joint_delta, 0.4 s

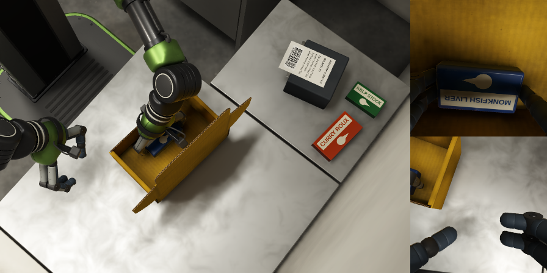R joints 8 -17 119 37 -97 60, 423 -199 916, 43 -3 -90, 30 -94 17, 45, tips 0 -32 129, 12 31 130, -12 30 131. L joints -22 9 75 39 -74 99, 479 -11 802, 0 0 -100, -8 -100 -1, 93, tips 0 56 145, 12 -55 147, -12 -55 147. Torso joints 721. Base. Camera 764 -189 2030, -16 19 -97, 76 65 1

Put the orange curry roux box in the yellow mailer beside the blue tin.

R500500500500500500501t500499500i500500500m500500500 L500500501500499500512t500507500i500495500m500495500 B500500500
